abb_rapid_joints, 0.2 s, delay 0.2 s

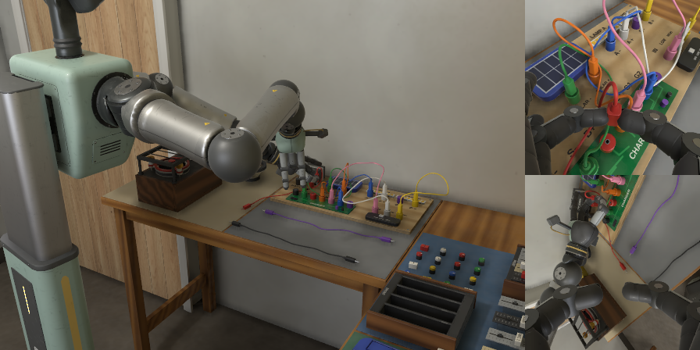R joints 111 101 -104 130 -53 8 -103, 477 -349 283, 55 44 -71, -48 -52 -70, 16, tips 0 -18 129, 23 102 130, 0 16 131, -23 102 129. L joints 78 -14 -130 43 -2 -9 -153, 735 -243 87, 61 -59 -53, -69 -72 0, 6, tips 0 14 129, 23 -77 146, 0 -10 131, -23 -77 146. Torso joints 781. Base. Camera -618 -1285 849, 66 63 -40, 68 -73 -3
T_ROB_R: MoveAbsJ [110.5,101.1,-103.8,129.5,-52.6,7.6,-102.6], vmax, fine, tool0;
T_ROB_R: g_MoveTo 16.1;
T_ROB_R: Set_thumb [0.0,-17.6,129.0];
T_ROB_R: Set_index [23.0,101.7,130.0];
T_ROB_R: Set_middle [0.0,16.2,130.8];
T_ROB_R: Set_ring [-23.0,102.4,129.0];
T_ROB_L: MoveAbsJ [78.3,-13.9,-129.7,43.3,-2.5,-9.2,-153.2], vmax, fine, tool0;
T_ROB_L: g_MoveTo 6.2;
T_ROB_L: Set_thumb [0.0,13.5,128.7];
T_ROB_L: Set_index [23.0,-77.5,145.7];
T_ROB_L: Set_middle [0.0,-10.4,130.9];
T_ROB_L: Set_ring [-23.0,-77.1,145.7];
Set_torso [781.4];
Set_base [0.0,0.0,0.0];

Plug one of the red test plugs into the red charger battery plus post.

T_ROB_R: g_MoveTo 15.5;
T_ROB_R: Set_thumb [0.0,-17.7,128.8];
T_ROB_R: Set_index [23.0,102.7,129.4];
T_ROB_R: Set_middle [0.0,16.6,131.2];
T_ROB_R: Set_ring [-23.0,102.4,128.9];
T_ROB_L: MoveAbsJ [77.6,-13.4,-130.4,43.5,-1.2,-9.5,-153.7], vmax, fine, tool0;
T_ROB_L: g_MoveTo 0.0;
T_ROB_L: Set_thumb [0.0,4.0,123.2];
T_ROB_L: Set_index [23.0,-78.5,144.7];
T_ROB_L: Set_middle [0.0,4.6,121.9];
T_ROB_L: Set_ring [-23.0,-78.1,144.7];
Set_base [-0.1,0.1,0.0];
